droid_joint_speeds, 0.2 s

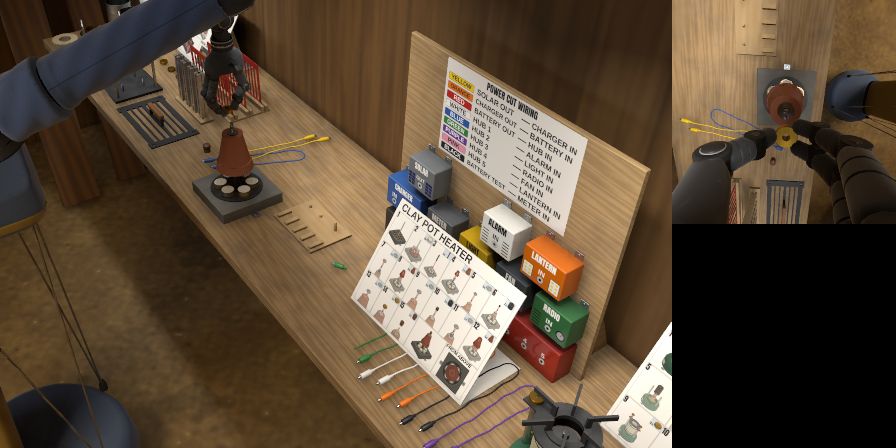R joints 117 18 -118 105 -65 19 -4, 732 -7 304, 0 0 -100, -100 1 0, 18, tips 0 -21 176, 15 20 177, -15 20 177. Torso joints 874. Base. Camera -126 -1748 1439, 45 63 -63, 82 -57 1

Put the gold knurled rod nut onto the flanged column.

[-0.01, 0.15, -0.06, 0.07, 0.01, -0.06, -0.14, 0.98, 0.000, 0.000, 0.000, 0.000, 0.000, 0.000, 0.000, 0.000, 0.000, 0.000, 0.000, 0.000, 0.00]
